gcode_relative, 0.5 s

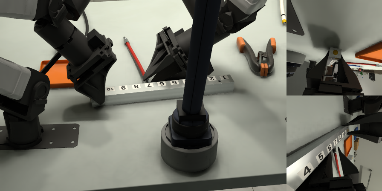R 210 56 20, -11 86 -50, -8 49 87, 22. L 165 166 17, 8 -62 -78, 99 13 0, 30. Camera -638 103 578, 82 -3 -58, -4 -100 -1

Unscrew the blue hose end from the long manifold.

T1 G91 G1 X7.0 Y-33.4 Z20.3 A-16.7 B-2.7 C0.1 S22.1
T2 G91 G1 X0.0 Y0.0 Z0.0 A0.0 B0.0 C0.0 S19.9
